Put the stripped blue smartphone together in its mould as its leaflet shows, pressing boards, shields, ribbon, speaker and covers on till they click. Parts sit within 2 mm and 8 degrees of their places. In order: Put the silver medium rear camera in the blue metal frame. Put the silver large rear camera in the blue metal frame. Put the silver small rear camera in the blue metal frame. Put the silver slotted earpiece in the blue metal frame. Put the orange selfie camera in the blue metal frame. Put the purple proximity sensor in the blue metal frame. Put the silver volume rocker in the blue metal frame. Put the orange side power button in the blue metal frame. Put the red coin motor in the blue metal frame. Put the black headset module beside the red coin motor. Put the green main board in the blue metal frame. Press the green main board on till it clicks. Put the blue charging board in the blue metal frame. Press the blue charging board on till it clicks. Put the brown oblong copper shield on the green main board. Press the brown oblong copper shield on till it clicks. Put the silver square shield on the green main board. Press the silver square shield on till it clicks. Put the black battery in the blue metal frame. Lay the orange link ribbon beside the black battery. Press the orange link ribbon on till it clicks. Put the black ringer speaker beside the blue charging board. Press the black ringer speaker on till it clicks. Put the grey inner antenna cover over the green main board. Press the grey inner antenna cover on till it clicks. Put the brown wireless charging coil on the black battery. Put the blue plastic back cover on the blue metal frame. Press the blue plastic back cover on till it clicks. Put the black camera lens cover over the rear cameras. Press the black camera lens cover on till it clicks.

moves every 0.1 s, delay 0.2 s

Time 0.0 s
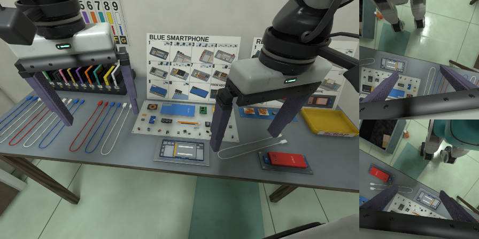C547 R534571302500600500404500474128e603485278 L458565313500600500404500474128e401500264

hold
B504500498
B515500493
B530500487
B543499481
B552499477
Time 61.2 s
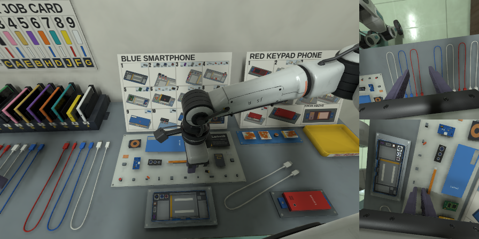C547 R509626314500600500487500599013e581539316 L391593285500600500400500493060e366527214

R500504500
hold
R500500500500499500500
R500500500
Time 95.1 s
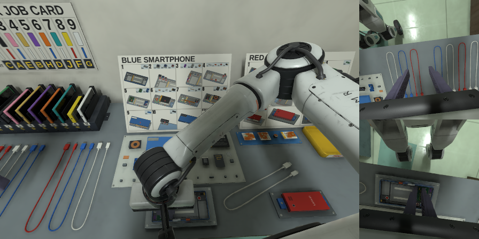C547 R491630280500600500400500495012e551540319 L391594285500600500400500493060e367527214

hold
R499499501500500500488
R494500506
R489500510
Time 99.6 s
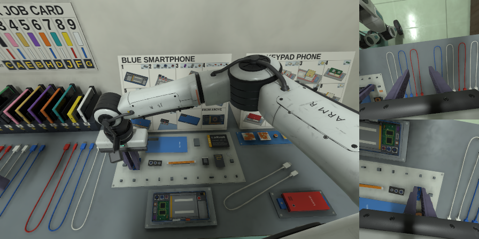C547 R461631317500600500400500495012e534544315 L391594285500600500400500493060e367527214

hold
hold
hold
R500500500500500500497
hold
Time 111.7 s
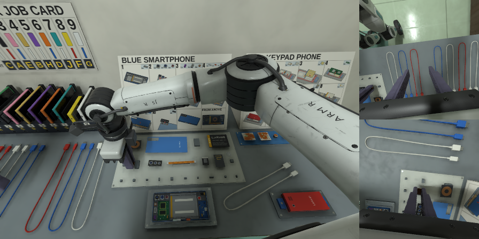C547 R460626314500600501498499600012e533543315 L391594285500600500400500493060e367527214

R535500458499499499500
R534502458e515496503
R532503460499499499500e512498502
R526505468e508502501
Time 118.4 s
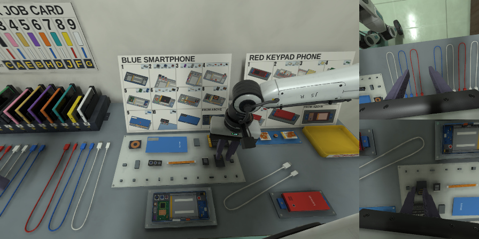C547 R540627326499600500400499507022e607533303 L391594285500600500400500493060e366527214

R513504511500483500500
R506506506501489500500
R502508502
hold
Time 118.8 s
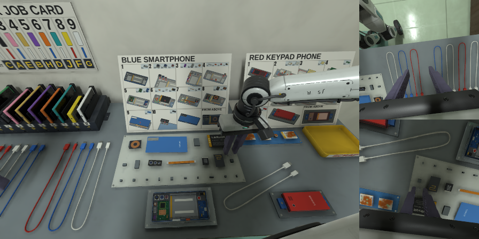C547 R545628331499600500401499484022e609533301 L391594285500600500400500493060e367527214

R500502500
hold
hold
R500502500
R500504500
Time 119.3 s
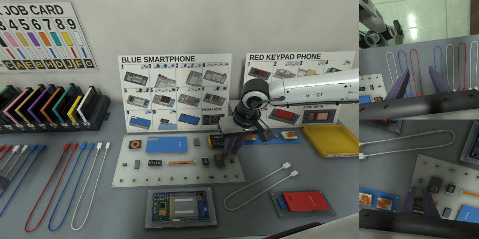C547 R545630331499600501401499484022e609533302 L391594285500600500400500493060e367527214

R500504500
R500503500
R500504500
R500504500
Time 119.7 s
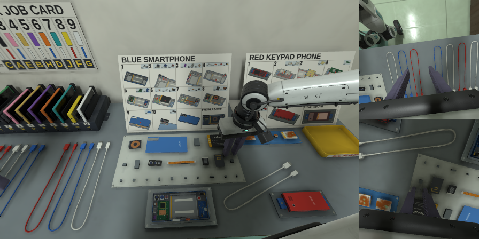C547 R545631331499600501401499484022e609534302 L391594285500600500400500493060e367527214

R500503499
hold
hold
R500501499499500500497
hold
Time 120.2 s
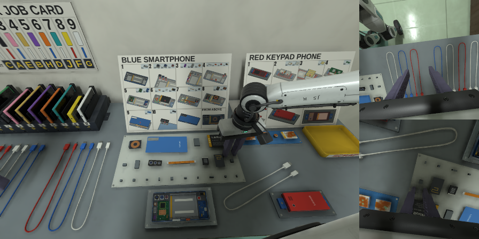C547 R545632331499600501401499484022e609534302 L391594285500600500400500493060e367527214

hold
R499501500500500500500
R499501500500500500497
hold
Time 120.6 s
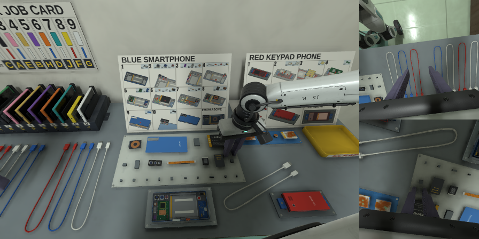C547 R546632331499600500401499484019e608534302 L391594285500600500400500493060e366527214

R500500500500500500497
hold
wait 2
R500494500
R498488499
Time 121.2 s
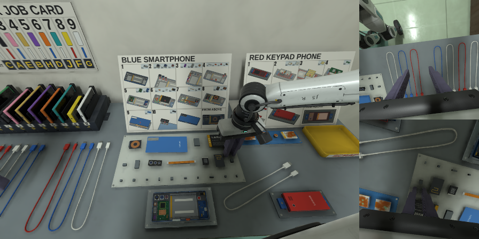C547 R545632331500600500401500484016e608534302 L391594285500600500400500493060e367527214

R490487493500501500500
R481490486500502500500
R472493479
R466495474500501500500
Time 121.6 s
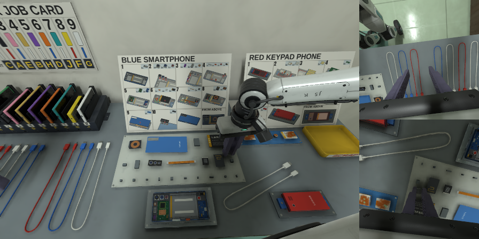C547 R542628329500600500401500485016e608533302 L391594285500600500400500493060e366527214

R462497471500502500500e473495518
R462498471
R462498471500502501500
R462499471
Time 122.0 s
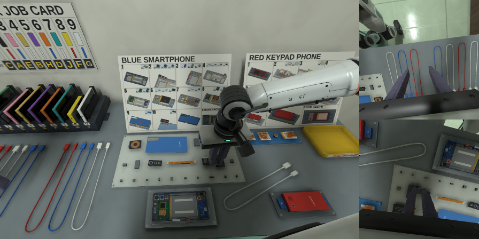C547 R526626316500600501401500488016e595532311 L391595286500600500400500493060e367527214

R462499471499502500500
R462499470499502500500e457500514
R462500471 Le500501500
R462501471500501501500
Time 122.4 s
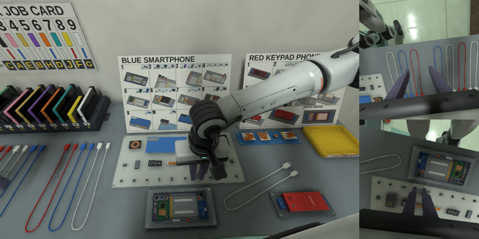C547 R509626303500600500400500491016e578533317 L391595285500600500400500493060e367527214

R463502471500502501500
R464501473500502501500
R471503478e464502500
R480504484500501500500e474502499
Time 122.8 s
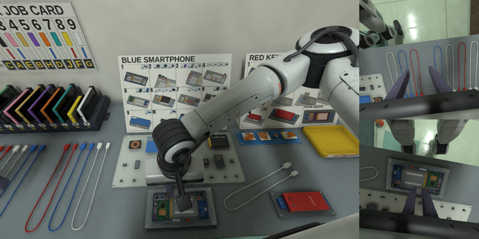C547 R493626290500600501400500493016e558535320 L391594285500600500400500493060e367527214

R489504493
R496505498
R500503500499500501500
R501501500
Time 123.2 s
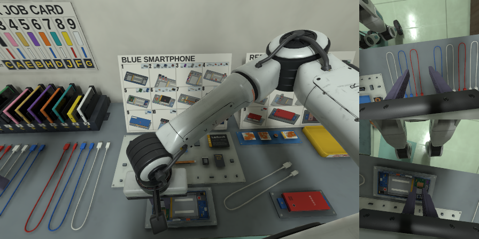C547 R487628286500600501400500494016e550536319 L391594285500600500400500493060e367527214

hold
hold
R499502499
R499504499500501500500
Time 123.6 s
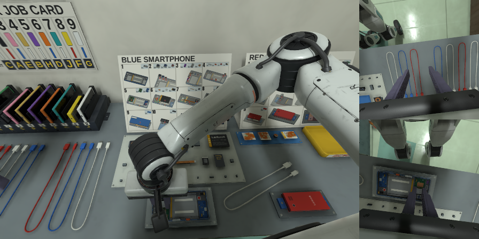C547 R487628286499600500400499494016e551536319 L391594286500600500400500493060e366527214

hold
R500501500501500500504
hold
R500500500500500500500
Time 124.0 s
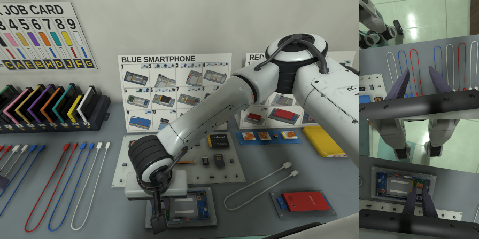C547 R487629286499600500400499495016e550537319 L391594285500600500400500493060e366527214

hold
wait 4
R500499500
R500499500500500500480
R500499501
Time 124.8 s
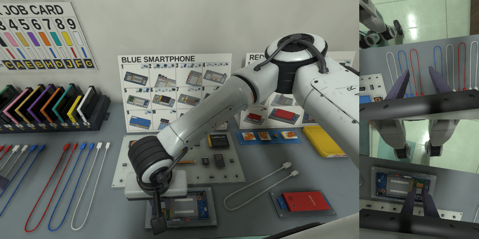C547 R487629286499600500400499495020e550537319 L391594285500600500400500493060e366527214

R500499502
R500500502
hold
R500502500
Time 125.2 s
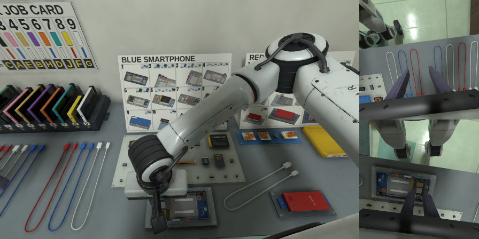C547 R487629286499600500400499495003e550537319 L391594285500600500400500493060e366527214

R500503500
R500505500
R500507500
R500510500
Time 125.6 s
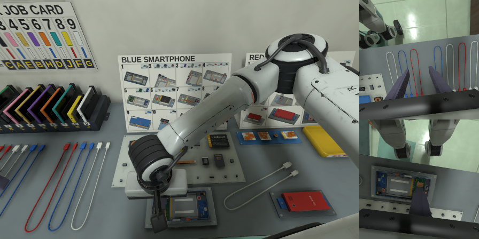C547 R487629286499600500400499495000e550537319 L391594285500600500400500493060e366527214

R500511500
R500511500
hold
R500509500
R500506500
R500504500
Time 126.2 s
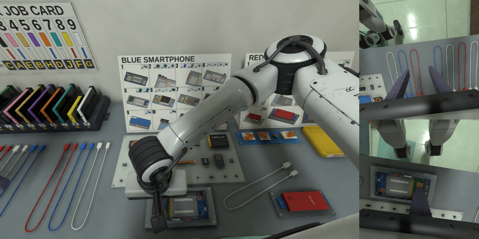C546 R487630286499600501400500495000e550537319 L391594286500600500400500493060e366527215

R500502500
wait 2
R500497500
R501492502
R508491510
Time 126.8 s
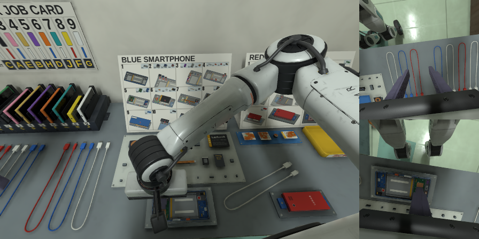C546 R487630286500600500400500495000e550537319 L391594285500600500400500493060e366527214

R518493520500500500540
R527496531500500500540
R532497537500500500540
R534498539500500500540
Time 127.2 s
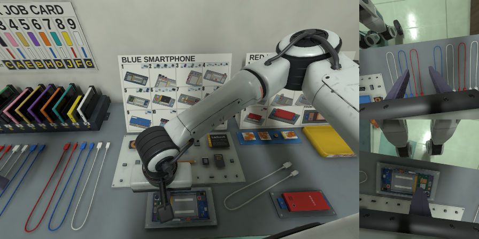C546 R491626291499600500400499495000e556535320 L391594286500600500400500493060e367527214

R534499539500500499540
R534500539500500499540e535493492
R535500540500500499540e535495490
R535501540e533499489
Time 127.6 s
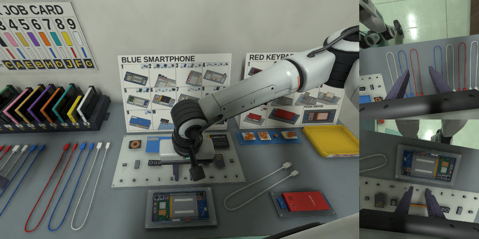C547 R507626309499600500400499495054e580532317 L391594285500600500400500493060e366526214

R535502539e529501489
R534501540e523500490
R533502539e519500491
R530503536
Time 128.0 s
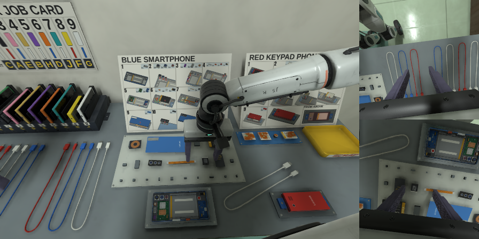C547 R522626327499600500400499495084e593533312 L391594286500600500400500493060e366527214

R527504532
R521505523
R513504515
R506503507
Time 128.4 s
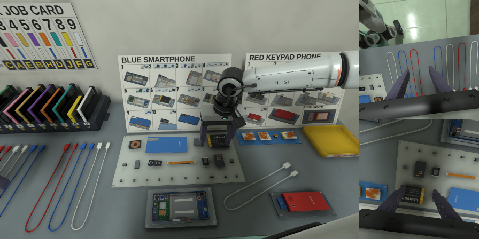C547 R535628342500600500400500495084e598534309 L391594285500600500400500493060e366527214

hold
hold
R500500500
hold
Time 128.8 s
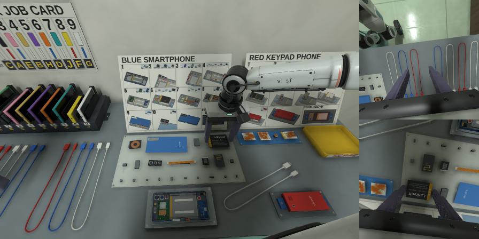C547 R537629344500600500400500495084e598534309 L391594285500600500400500493060e366527214

R500502501
R500504501
R500504500
R500503500
R500502500
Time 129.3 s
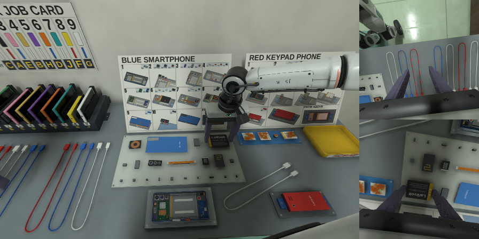C547 R537630345500600500400500495084e598535309 L391594285500600500400500493060e366527214

hold
R500500500500500500497
hold
hold
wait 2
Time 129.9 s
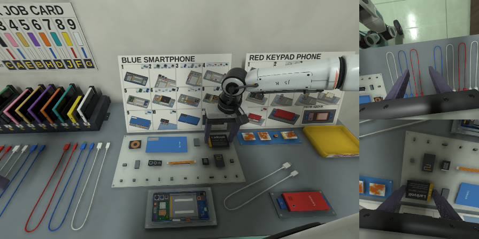C547 R537630345500600500400500495084e598535310 L391594285500600500400500493060e366527214

R500500500500500500497
hold
R500500500500500500497
hold
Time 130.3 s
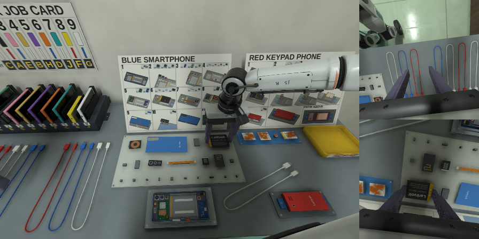C547 R537630345500600500400500495079e598535310 L391594285500600500400500493060e366527214

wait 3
R500498500
R499495498
R493491489
R487490478
R480492467
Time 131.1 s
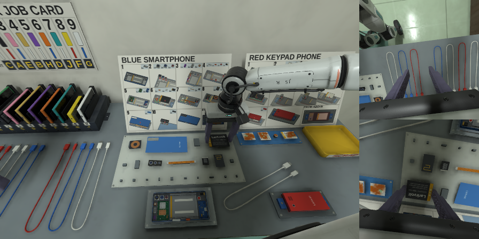C547 R536628343500600500400500495078e598534309 L391594285500600500400500493060e366527214

R475494459
R473496456e489495506
R473497455e484495508
R474499455e482497509
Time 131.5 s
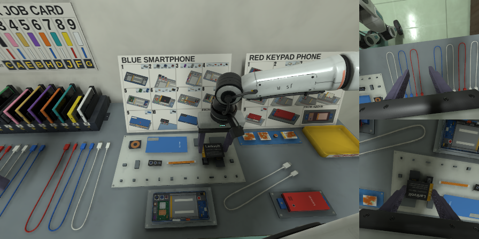C547 R526626326500600501400500495078e595532311 L391594285500600500400500493060e366527214

R474500455
R473500455
R473501455
R474502456
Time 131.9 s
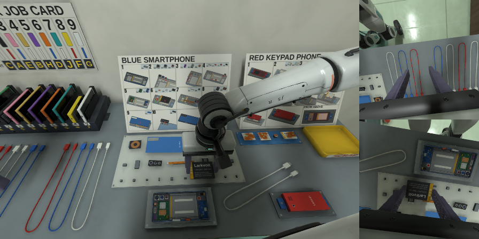C547 R516625309500600501400500495078e588532314 L391594285500600500400500493060e366527214

R475503459
R480504466
R486505476500500501500
R493506487
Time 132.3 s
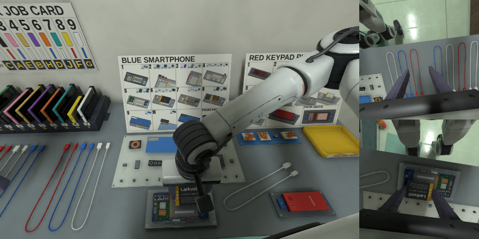C547 R504627289500600501400500495078e569535319 L391595285500600500400500493060e367527214

R498506497
hold
R500501500
hold
